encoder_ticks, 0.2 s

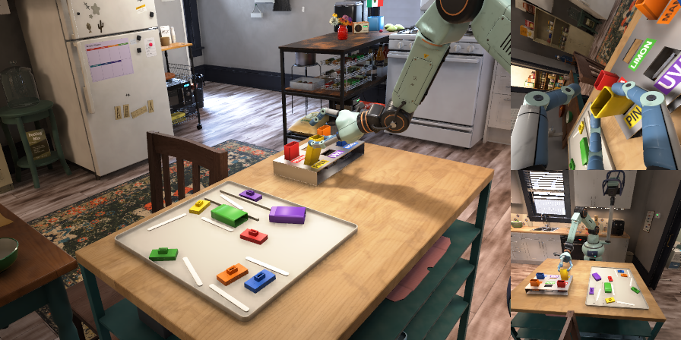R joints 23 44 103 141 47 27, 680 -174 141, 93 10 -36, -37 8 -93, 55, tips 0 -34 147, 31 17 147, -32 17 147. Torso joints 306. Base. Camera -38 828 574, 64 -65 -40, -73 -68 -6
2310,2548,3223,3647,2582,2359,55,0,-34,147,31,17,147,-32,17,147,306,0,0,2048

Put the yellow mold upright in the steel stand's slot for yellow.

2310,2548,3223,3647,2582,2358,40,0,-35,147,16,15,143,-17,15,144,306,0,0,2048
